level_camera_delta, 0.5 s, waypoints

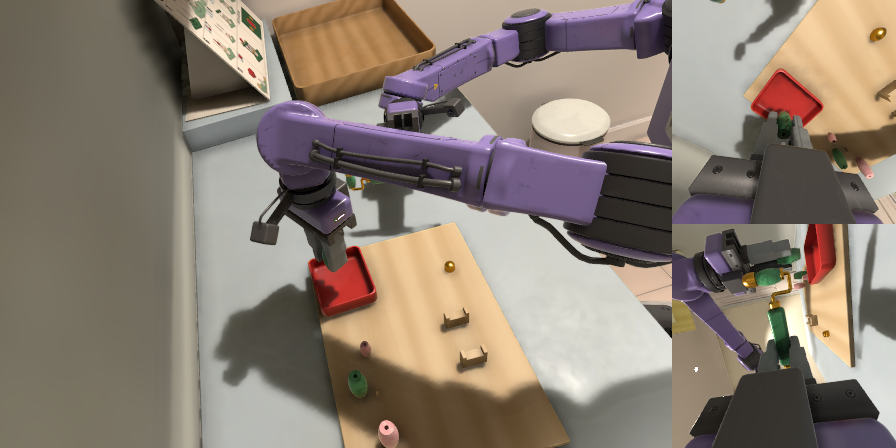R 22 495 575, -7 2 -100, 1 100 2, 19. L -102 521 448, 0 100 -1, 68 -1 -73, 21. Base. Camera 604, -13 71 69, 98 18 0

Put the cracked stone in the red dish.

R500500500500500500481 L508532500500500500494 B500500500
